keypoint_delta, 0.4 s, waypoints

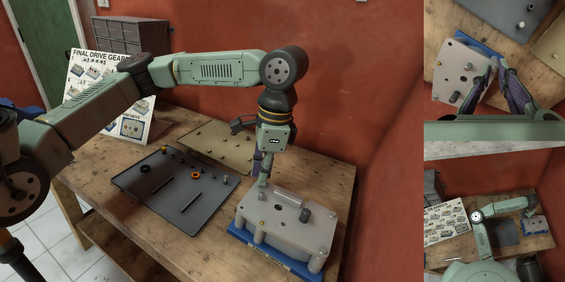R 130 335 382, 0 100 -1, 9 1 100, 17. Base. Camera 432, 2 54 84, 100 -4 0

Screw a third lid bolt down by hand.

R499500499527500509474500493 B500500500
